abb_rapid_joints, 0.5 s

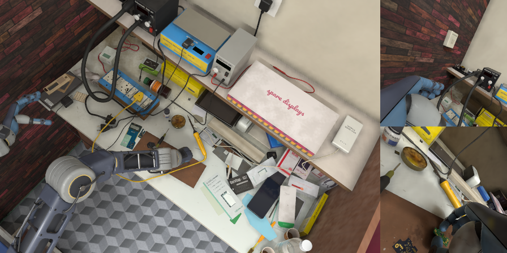R joints -13 64 -33 77 64 15 -32, 877 -216 9, -1 0 -100, 94 -34 0, 7, tips 15 24 91, 16 49 93, 5 38 53, -8 36 47. L joints -7 -9 -5 146 25 -35 60, 639 145 352, 85 -41 -32, -44 -90 -1, 81, tips 13 10 103, 18 -89 104, 3 -89 105, -11 -90 102. Torso joints 468. Camera 467 -397 1248, 40 17 -90, 59 -80 11
T_ROB_R: MoveAbsJ [-13.2,63.8,-33.0,77.4,63.5,15.2,-32.1], vmax, fine, tool0;
T_ROB_R: g_MoveTo 6.5;
T_ROB_R: Set_thumb [14.6,24.3,91.1];
T_ROB_R: Set_index [15.5,49.0,92.5];
T_ROB_R: Set_middle [5.4,37.8,52.8];
T_ROB_R: Set_ring [-8.4,35.6,47.2];
T_ROB_L: MoveAbsJ [-6.8,-8.5,-4.9,145.7,25.3,-35.0,59.7], vmax, fine, tool0;
T_ROB_L: g_MoveTo 80.6;
T_ROB_L: Set_thumb [12.6,10.3,103.3];
T_ROB_L: Set_index [17.8,-89.0,104.3];
T_ROB_L: Set_middle [3.4,-89.5,105.3];
T_ROB_L: Set_ring [-10.6,-90.1,102.1];
Set_torso [468.4];

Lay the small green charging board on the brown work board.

T_ROB_R: MoveAbsJ [-12.6,64.0,-31.8,77.6,64.2,13.9,-32.8], vmax, fine, tool0;
T_ROB_R: g_MoveTo 2.7;
T_ROB_R: Set_thumb [14.6,25.8,90.5];
T_ROB_R: Set_index [16.0,46.5,91.5];
T_ROB_R: Set_middle [5.4,37.8,52.7];
T_ROB_R: Set_ring [-8.4,34.9,47.4];
